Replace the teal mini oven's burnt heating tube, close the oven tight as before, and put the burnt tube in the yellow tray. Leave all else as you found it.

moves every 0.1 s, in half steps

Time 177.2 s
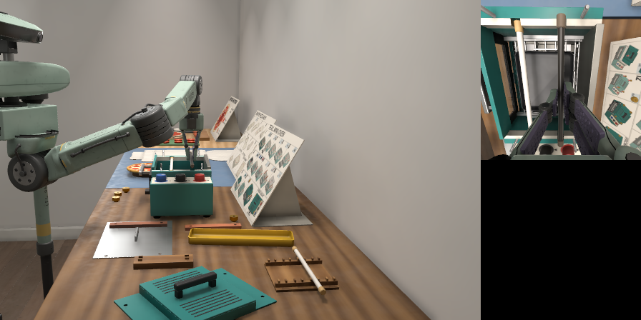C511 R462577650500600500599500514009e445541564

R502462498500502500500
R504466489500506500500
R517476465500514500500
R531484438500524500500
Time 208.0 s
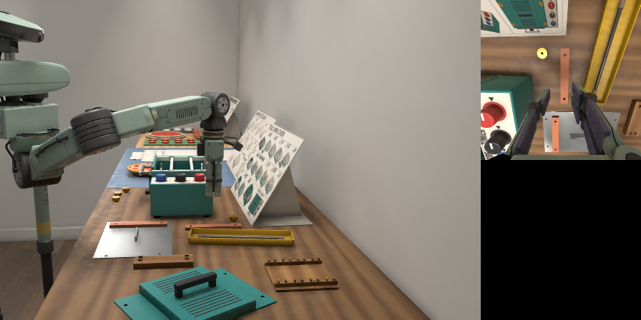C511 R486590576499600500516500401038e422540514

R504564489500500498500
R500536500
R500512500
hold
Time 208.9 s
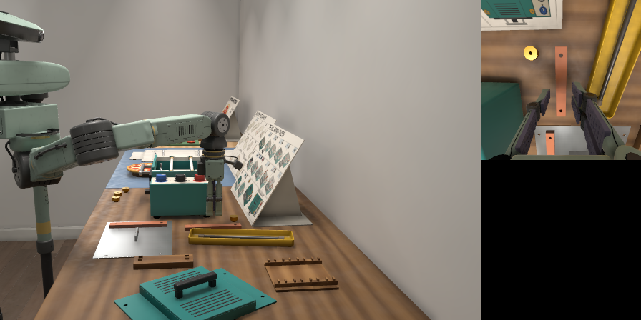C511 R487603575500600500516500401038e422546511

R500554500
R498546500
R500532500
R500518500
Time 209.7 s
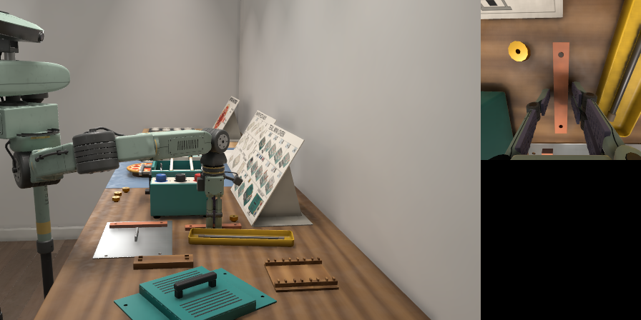C511 R487613575500600500515500401036e423550510

hold
hold
hold
hold
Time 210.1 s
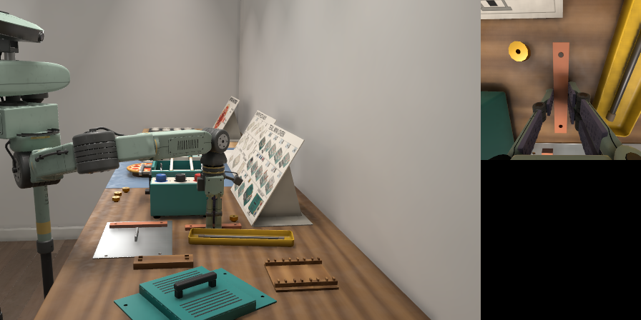C511 R487613575500600500516500401024e423550510

hold
hold
R500500500500500500490
hold
hold
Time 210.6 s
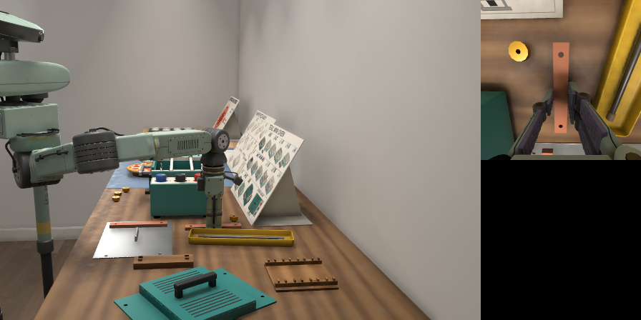C511 R487613575500600500516500401023e423550510

hold
hold
R500474500
R500444502
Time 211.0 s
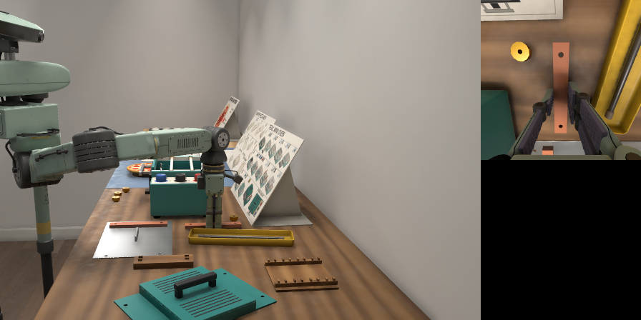C511 R487610575500600500516500401023e423550510

R499410504
R496394511
R490388526
R485396543
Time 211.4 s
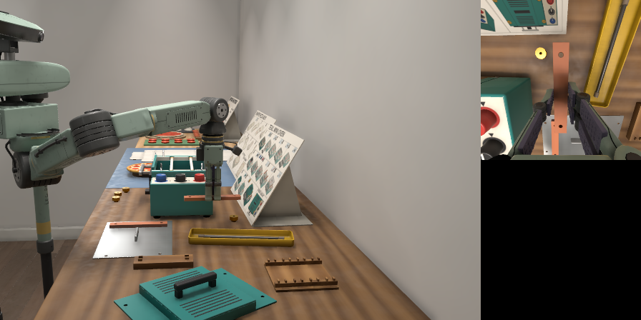C511 R485589578500600500516500401023e421540514

R478408564
R471420582e520466549
R466438593e535492551
R464450601500502502500e538496557
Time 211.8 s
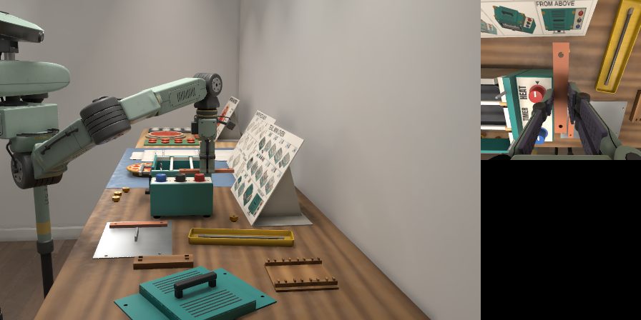C511 R479573595500600500515500401023e425533523

R463462607
R461470610
R459474612e536500571
R459480610e538508575
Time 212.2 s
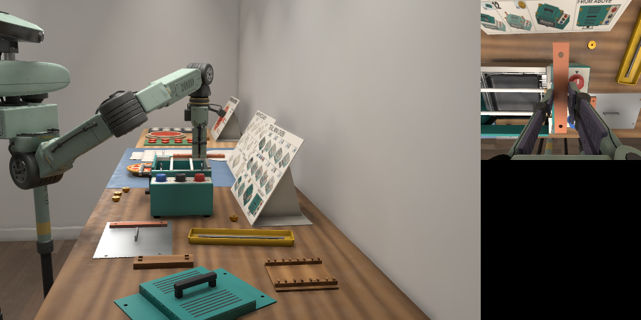C511 R471567618500600500515500401023e432531538

R461486610502500500500
R461488612
R459492612
R461494610e519502590
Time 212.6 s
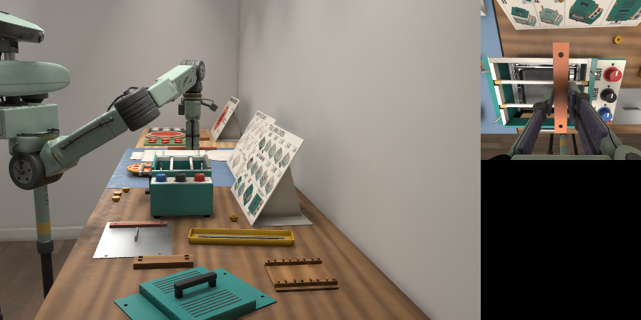C511 R463565640500600500515500401023e437529555

R460498614e522518600
R460502614e515514603
R460504614e502504603
R461506608
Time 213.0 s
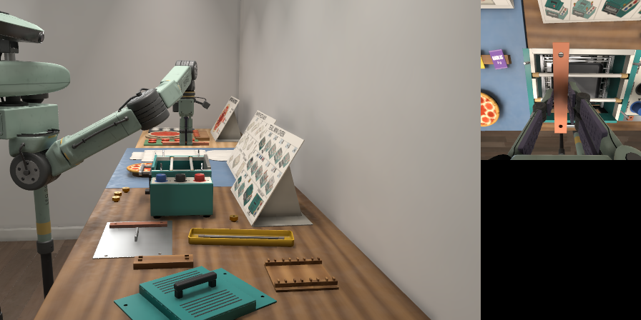C511 R455566664499600500515500401023e440531576

R463512599502502498500
R469520584
R480526554
R492530524
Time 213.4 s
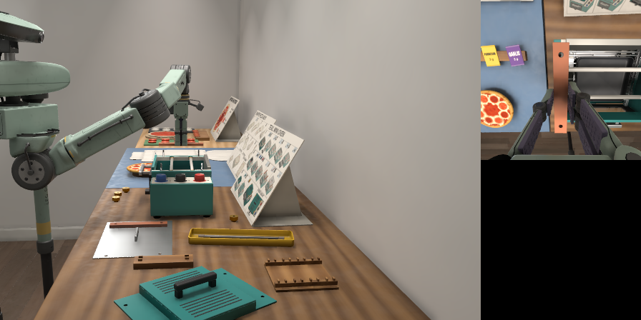C511 R449570678500600500514500401023e438532592

R501522504
hold
hold
R500498500
hold
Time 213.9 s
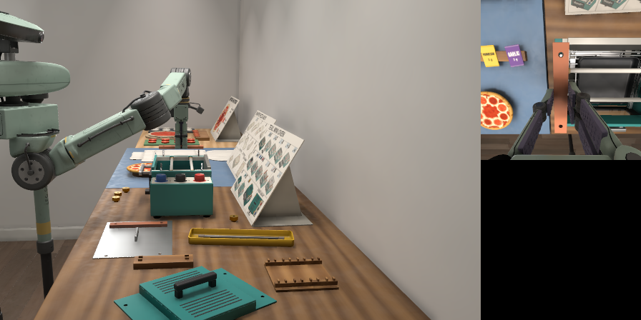C511 R449572679500600500514500401023e439533591

R500500500
R498502500
R498506500
R500508500
R500510500
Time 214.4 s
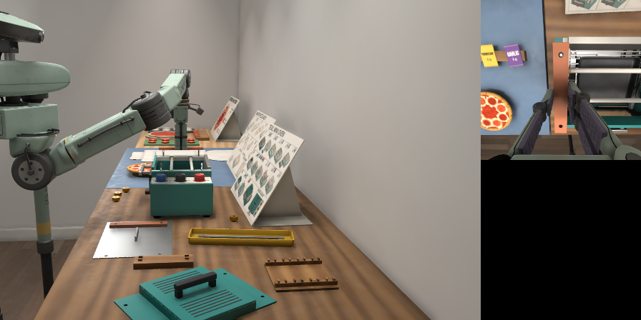C511 R449573679500600500514500401023e439534591

R500510500
R500510500
R500510500
R500510500
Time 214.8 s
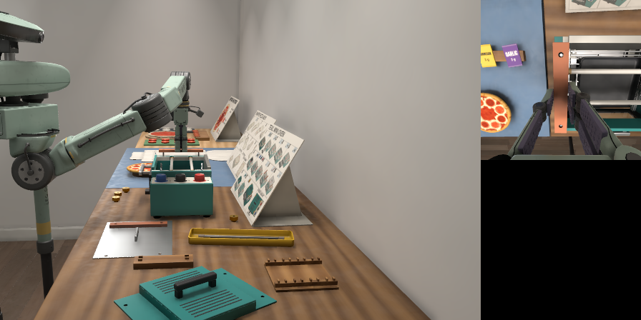C511 R449576679500600500514500401023e439535591

R500510500
R500510500
R500510500
R500510500
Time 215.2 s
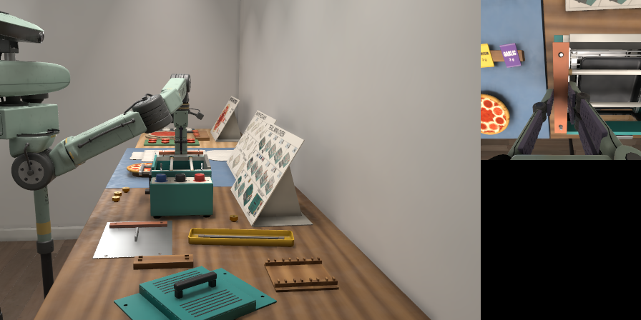C511 R449578679500600500514500401023e440536590

R500508500
R500508500
R500508500
R500506500
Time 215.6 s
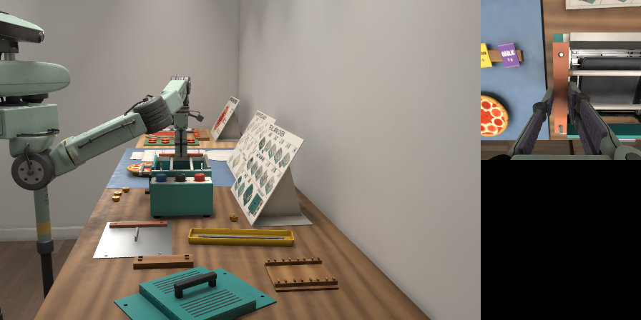C511 R449580679500600500514500401023e440536590

hold
hold
R500500500500498500515
hold
hold
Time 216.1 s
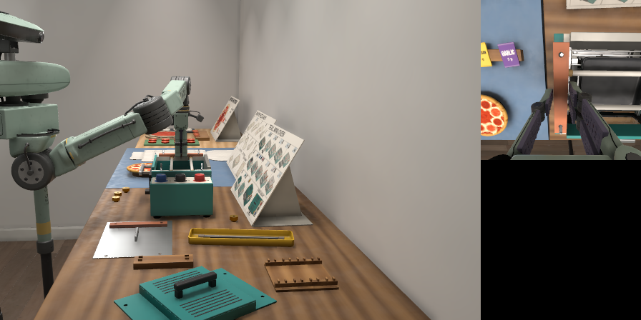C511 R449580679500600500514500401031e440537590

hold
hold
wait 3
R500480500
R499462496
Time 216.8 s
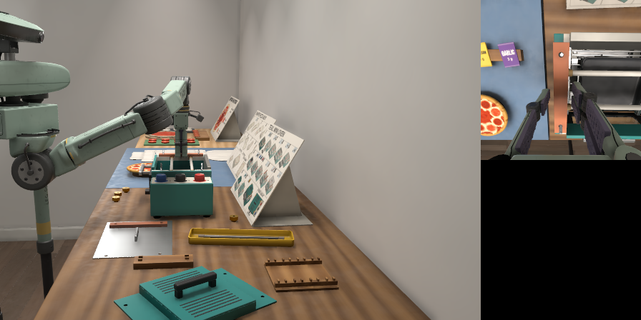C511 R449579679500600500514500401038e440536590

R495454485
R494466464
R491474435
R485478409
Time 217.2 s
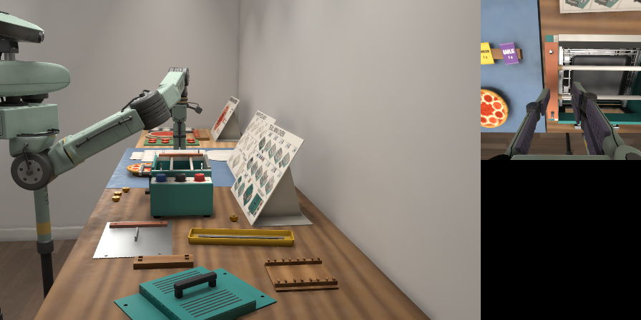C511 R448571672500600500515500401038e439532584

R482482391
R482484387e499496393
R481488385e495502393
R481492385e489506394
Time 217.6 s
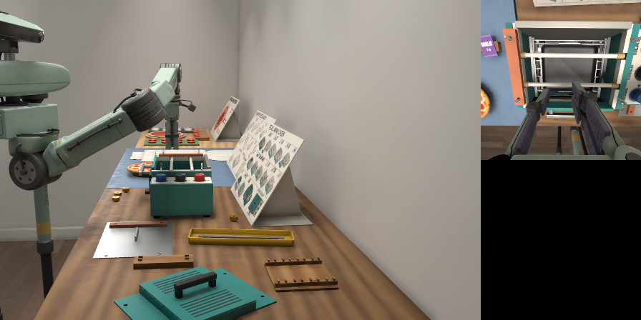C511 R444568650501600501515501401038e439530562

R481496385
R481496385
R482498387
R481502385
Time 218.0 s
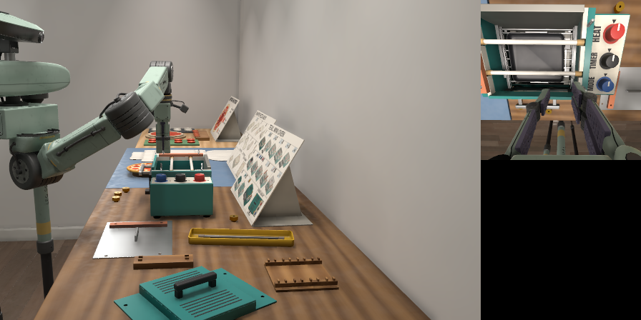C511 R440567626501600501514501401038e434532539

R481506385e466532402
R481508385e462540405
R481512385e442526402
R482518387e424514403
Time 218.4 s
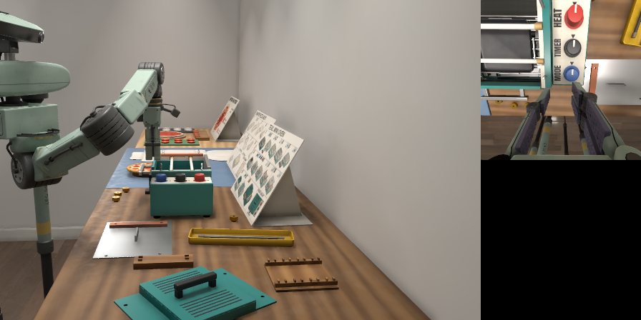C511 R437568603501600501515501401038e425539519

R482526389e410510405
R481536394e408522409
R484550403e406520422
R487564419e413524435
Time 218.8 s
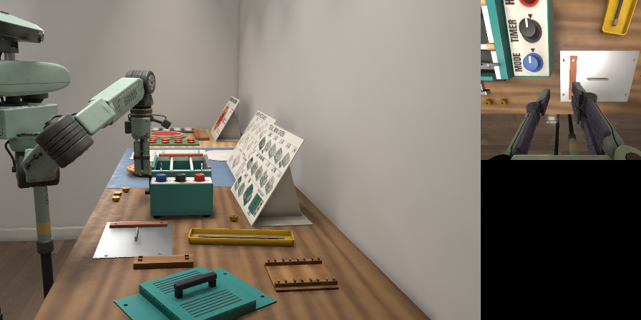C511 R433575582500600501515501401038e406543500

R491584443e436530456
R494594464e449518470
R497586484498500500500e469508483
R499564494
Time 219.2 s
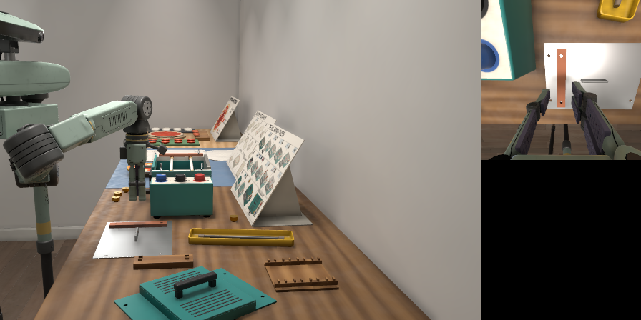C511 R432593574500600500515500401038e395547492

R498538500
hold
hold
hold
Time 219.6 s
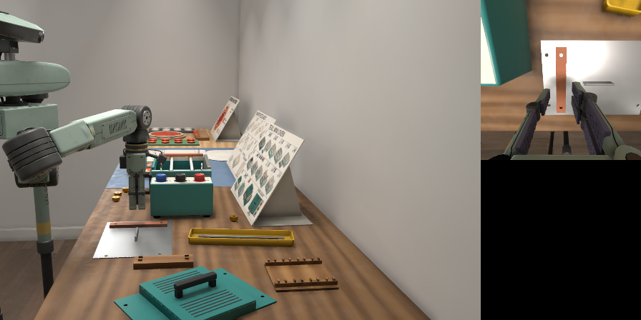C511 R431598574500600500515500401038e395548492

hold
R502522500
R502546500
R500560500
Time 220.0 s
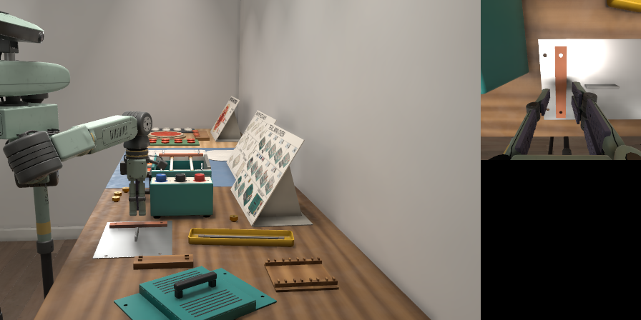C511 R432604574500600500514500401038e395550491

R500554500
R500544500
R500532500
R500518500
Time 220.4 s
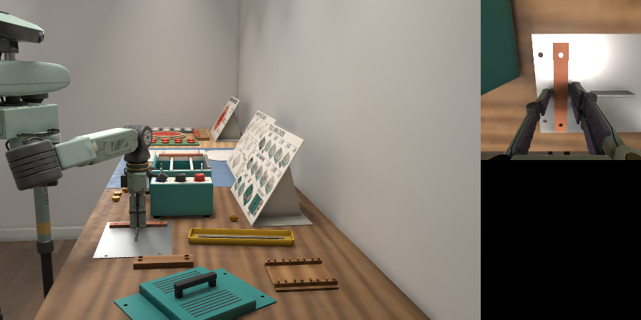C511 R432612573500600500514500401038e396554491

hold
hold
R500498500500500500478
hold
hold
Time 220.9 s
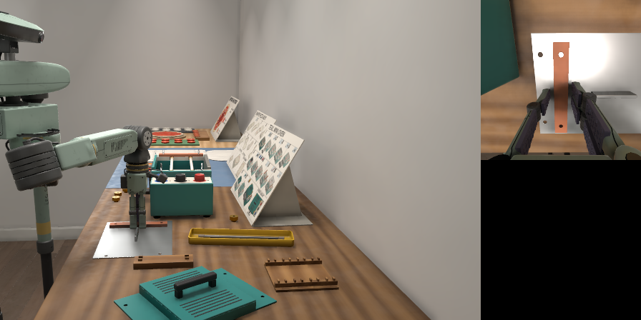C511 R432612574500600500514500401034e396554491

hold
hold
hold
hold
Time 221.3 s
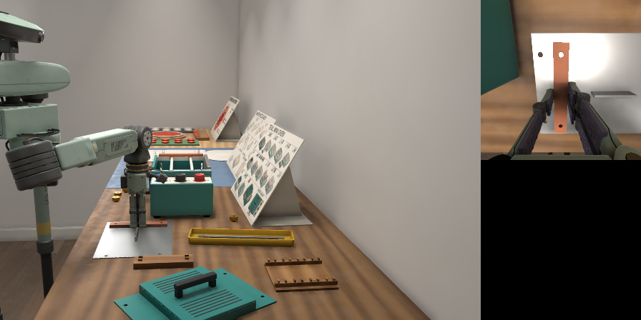C511 R432612573500600500514500401023e396554491

hold
R500500500500500500490
hold
hold
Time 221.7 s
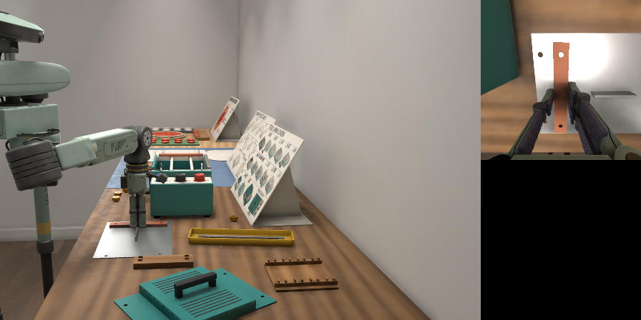C511 R432612573500600500514500401023e396554491

hold
hold
R500478500
R500450500
R500420502
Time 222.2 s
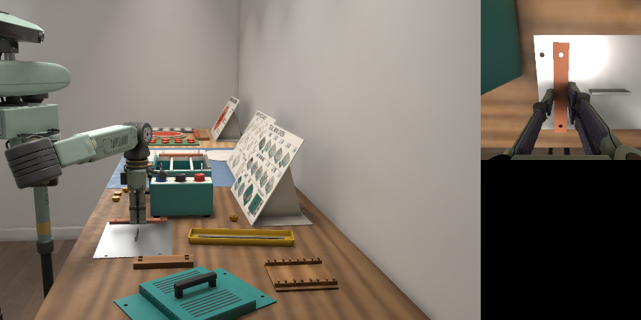C511 R432608574500600500515500401023e395552491

R503402506
R508396515
R514394526e525450530
R525404541
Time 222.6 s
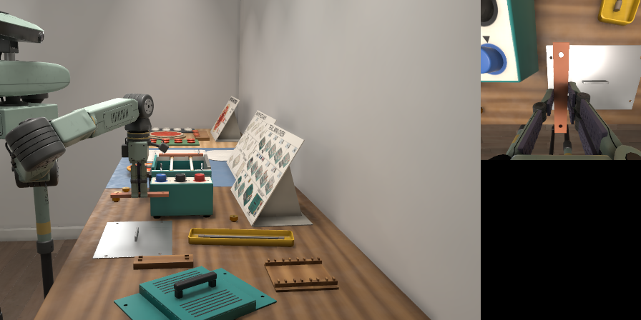C511 R433587576500600500514500401023e397542495

R533410555
R542430570
R548442581e575464573
R551458587e587488577
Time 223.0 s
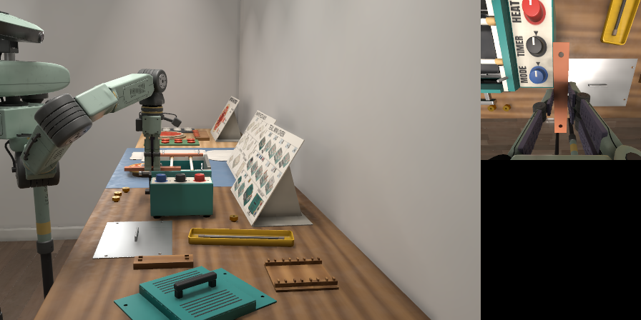C511 R441571590499600499515500401023e409532508

R553468591e578486583
R556480594e577494589
R553490593502502498500e575508589
R548504583e561512577
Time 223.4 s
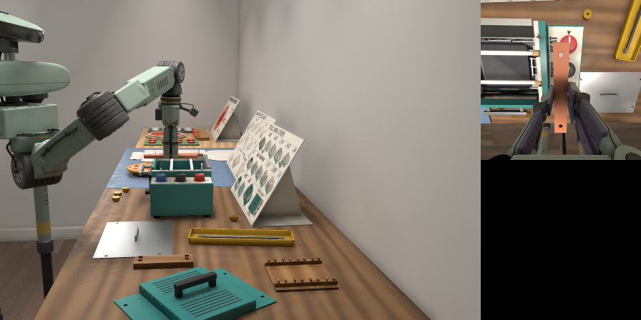C511 R452567608499600499514500401023e426531526

R541514568e542506562
R525526541
R511532518
R503524504
